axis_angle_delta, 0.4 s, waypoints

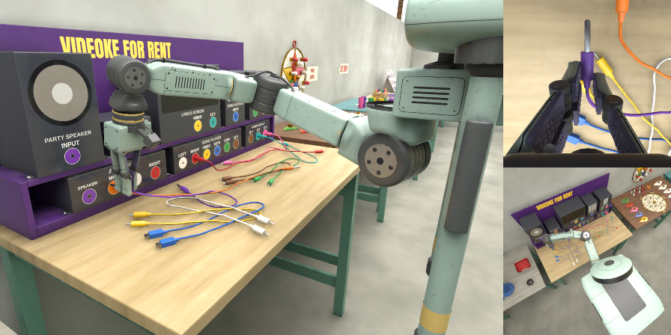R 743 256 96, 16 0 -99, -1 -100 0, 13. Base. Camera 130 733 369, 49 -82 -31, -86 -52 1

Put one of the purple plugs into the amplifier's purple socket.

position: 1.7 3.1 -2.7; rotation: 0.00 0.00 -1.00 0.5; gripper: 0.0
base: 0.0 0.0 0.0
